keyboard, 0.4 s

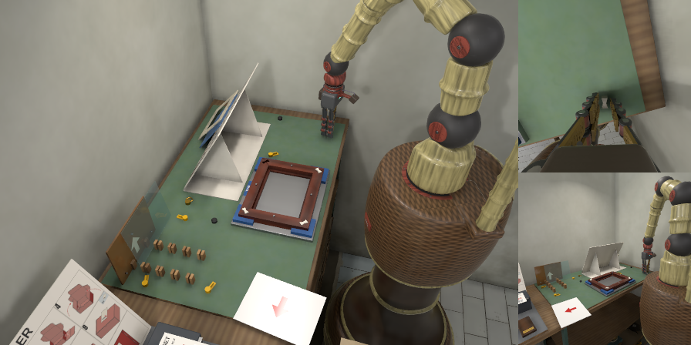R 234 999 1268, 0 100 1, 52 -1 86, 22. Base. Camera 1035, -2 69 72, 100 3 0

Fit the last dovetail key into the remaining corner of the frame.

> x22
